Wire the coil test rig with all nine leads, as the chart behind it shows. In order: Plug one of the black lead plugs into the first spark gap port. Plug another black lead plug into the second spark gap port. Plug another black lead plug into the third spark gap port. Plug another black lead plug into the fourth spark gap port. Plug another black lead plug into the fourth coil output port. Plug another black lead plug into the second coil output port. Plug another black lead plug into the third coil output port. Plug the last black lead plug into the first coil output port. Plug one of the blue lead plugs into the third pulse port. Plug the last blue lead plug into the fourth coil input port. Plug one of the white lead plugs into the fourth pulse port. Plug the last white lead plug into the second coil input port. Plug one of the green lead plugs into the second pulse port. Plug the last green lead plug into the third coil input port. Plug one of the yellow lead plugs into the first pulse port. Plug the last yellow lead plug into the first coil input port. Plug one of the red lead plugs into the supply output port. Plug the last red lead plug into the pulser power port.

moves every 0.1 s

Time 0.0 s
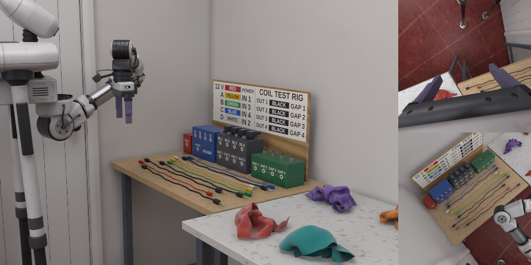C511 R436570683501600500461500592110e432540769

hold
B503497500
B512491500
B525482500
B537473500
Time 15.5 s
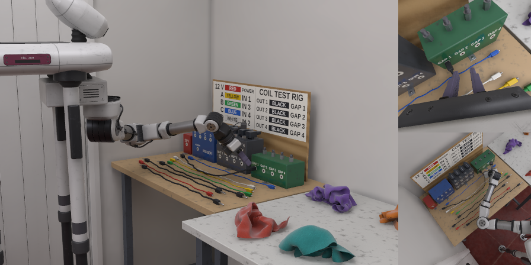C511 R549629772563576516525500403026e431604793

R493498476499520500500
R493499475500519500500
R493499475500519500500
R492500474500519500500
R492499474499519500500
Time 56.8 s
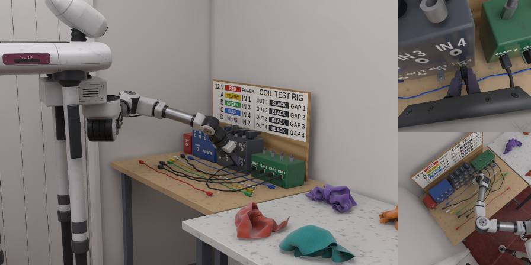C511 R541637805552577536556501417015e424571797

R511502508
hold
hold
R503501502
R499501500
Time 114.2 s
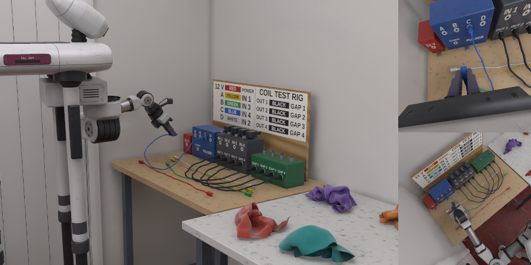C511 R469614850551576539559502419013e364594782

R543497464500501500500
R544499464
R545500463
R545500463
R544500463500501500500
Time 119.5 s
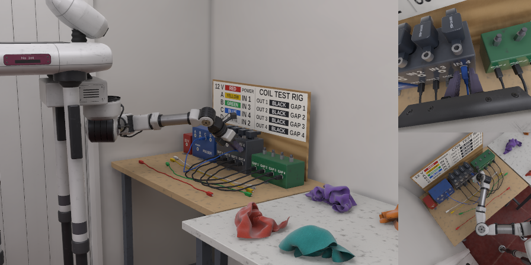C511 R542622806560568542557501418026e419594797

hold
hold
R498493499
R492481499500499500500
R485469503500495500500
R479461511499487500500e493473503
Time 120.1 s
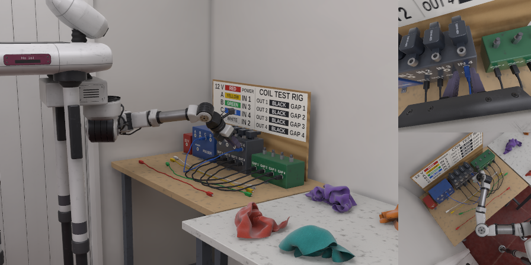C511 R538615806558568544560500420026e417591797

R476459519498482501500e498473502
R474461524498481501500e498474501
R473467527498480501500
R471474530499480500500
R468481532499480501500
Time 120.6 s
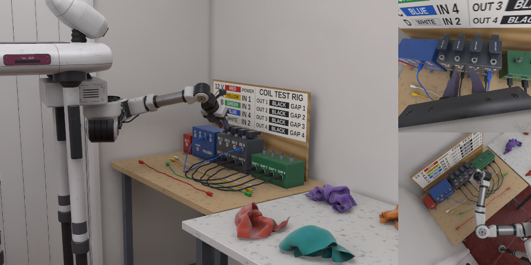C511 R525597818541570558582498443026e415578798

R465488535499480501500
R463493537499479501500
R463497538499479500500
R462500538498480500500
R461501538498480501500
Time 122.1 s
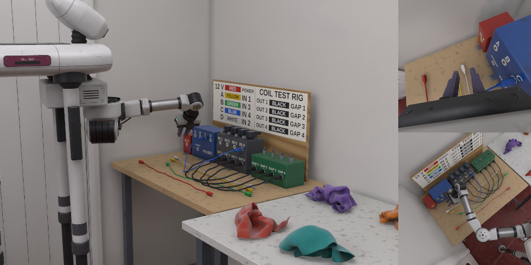C511 R476619863471576558589499545026e410582798

R489543508499489501500
R495534503500495500500
R498521501
R500510500500500500500
hold
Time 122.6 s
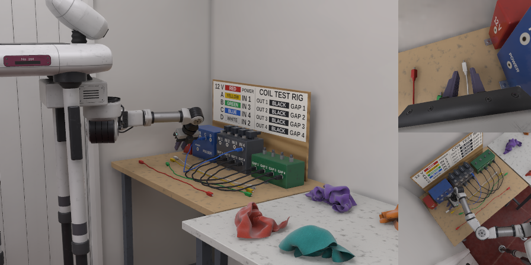C511 R473634866465577554584500554026e412589798

hold
hold
hold
R492505510
R485512518
R485519517
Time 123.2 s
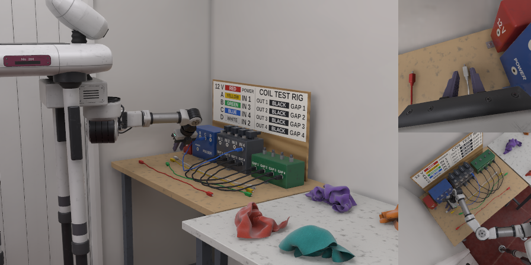C511 R470637870465577554584500554026e411590797

R491524509
R497527504500499500500
R500523501
R501514500
hold
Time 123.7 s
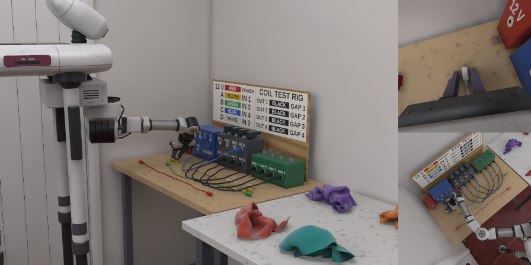C511 R468647872465577554584499555026e411595797

hold
hold
R500501500
hold
R500501500500500501474
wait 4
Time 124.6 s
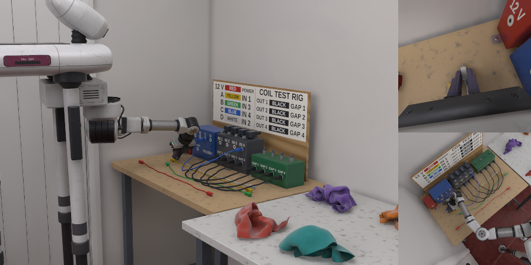C511 R469647872466577554584500555013e411595797

hold
R500499500
R499490500
R498477500501501500500
R495463500501505500500
R490454499500511500500
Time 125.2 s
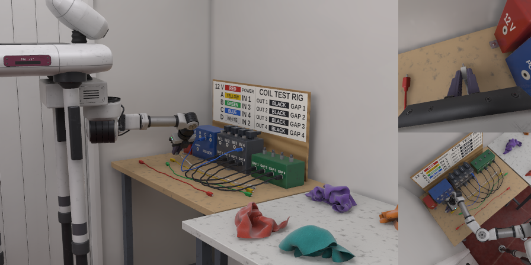C511 R468639871467577555585499552013e408591797

R485449499500515500500
R483449498500517500500
R483450498500517500500
R483450498499516500500
R483449498499515500500
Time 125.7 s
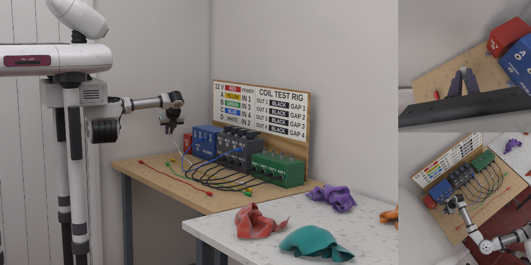C511 R460613870484576563597499526013e389578794

R483448497500516500500
R483448497500517500500
R483449497500517500500
R483449497500517500500
R483449497500517500500
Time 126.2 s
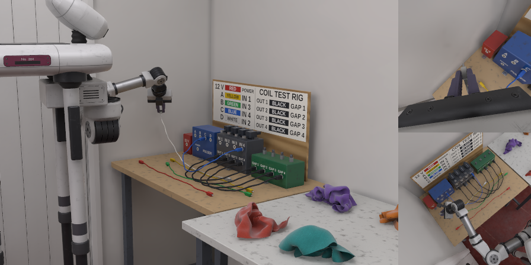C511 R451586868502576565600500497013e375568788

R482448497500517500500
R482448497500517500500
R483449496500517500500
R483449496500517500500
R483449496500517500500
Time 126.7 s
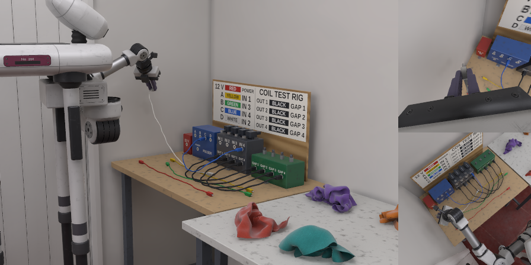C511 R442560866521576561594501467013e367560782

R483448495500517500500
R483448495500516500500
R482449495500516500500
R483449496500517500500
R483450495500517500500
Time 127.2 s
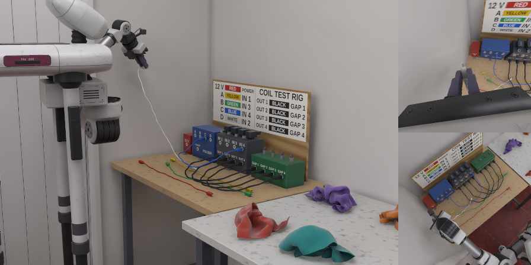C511 R433534863539576552580500440013e370550780

R486458495500514500500
R489468496501511500500
R494482498
R497493500500502500500
hold
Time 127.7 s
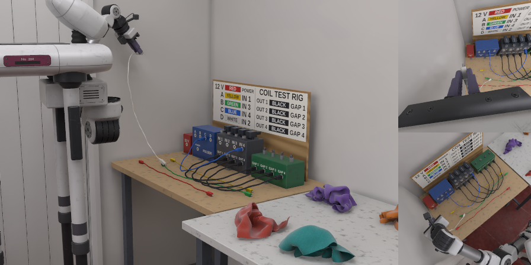C511 R428520861547576546569501428013e375542779

hold
hold
hold
hold
hold
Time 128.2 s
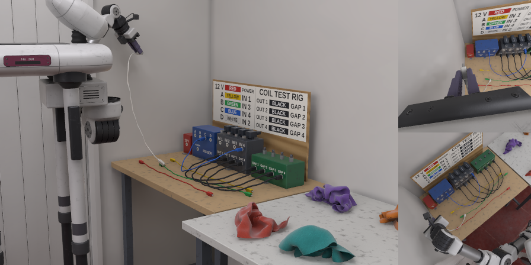C511 R429520861547576546569501428013e375542779

hold
hold
hold
R508510499500501501500
R516522497
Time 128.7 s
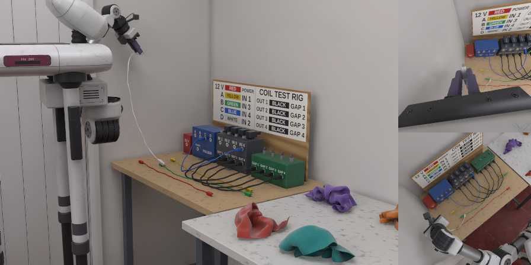C511 R429521861547576545569501428013e375542779

R525535496500502500500e489527509
R530542495e490532510
R533546494500502500500e492533509
R533547493500503500500
R534546492
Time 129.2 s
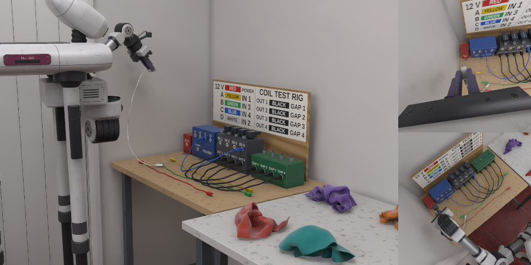C511 R444542859548576544567502426013e371557783

R534546493499502500500
R534546493499503500500
R534547493500503500500
R534547493500503500500
R534546493
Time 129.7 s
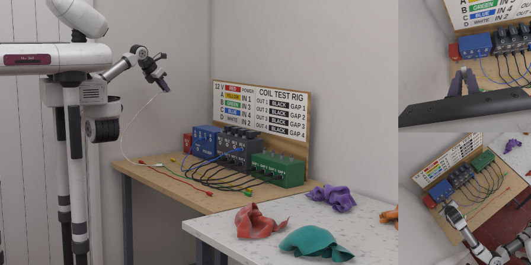C511 R462565855549576542564501423013e372571787

R534546494500502500500
R533546493500502500500
R533546493500503500500
R534546493
R534547493500502500500
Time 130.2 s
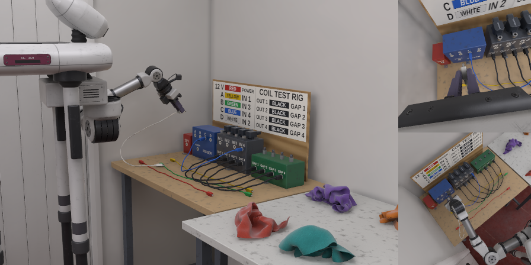C511 R479589853551576540561501421013e377582790

R534547493500502500500
R533547494500503500500
R533545494500503500500
R529541497
R524535501500501500500
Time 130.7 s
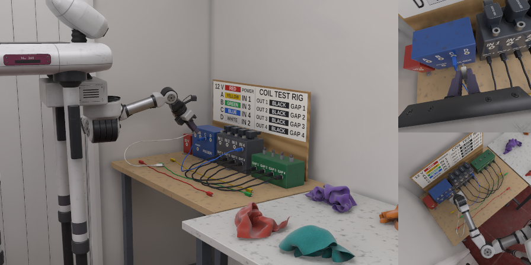C511 R496612850552577538558501418013e386593793

R519527504500501500500
R514520506
R507511504500501500500
hold
hold
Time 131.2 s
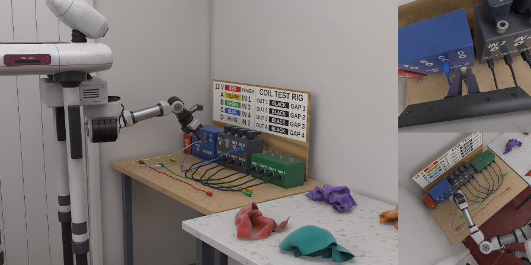C511 R502621852553577537556501417013e392597794

hold
R500500500
hold
hold
R505499502500500499500
R510498505
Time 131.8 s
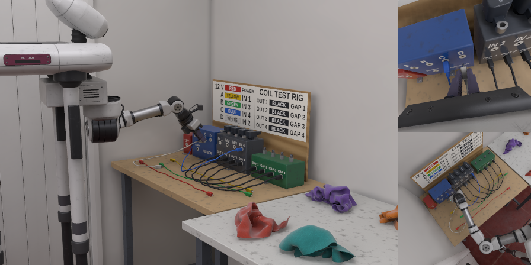C511 R502621852553576537556501417013e392597794

R512499506500500499500
R511499507
R509500506
R508499506
R509499506
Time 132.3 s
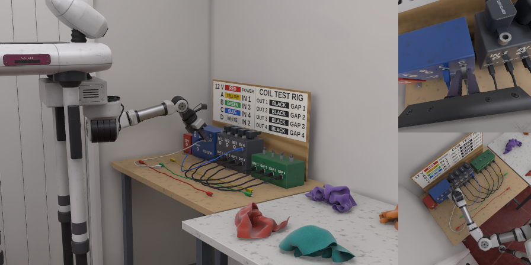C511 R507621855553577536556500417013e397596795

R510499507
hold
R506500504502500498500
R503500502
R500500500
